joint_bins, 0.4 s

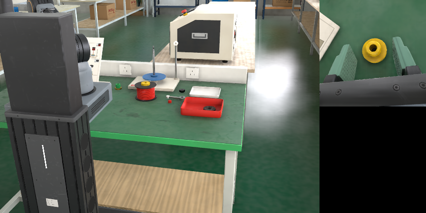R joints -50 59 118 -71 59 -3, 367 126 34, 46 -71 -53, -84 -54 0, 60. Torso joints 571. Base. Camera -1170 -646 651, 90 22 -38, 23 -97 -2

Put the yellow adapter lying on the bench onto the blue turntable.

137 134 128 115 126 134 92 128 128 128 128
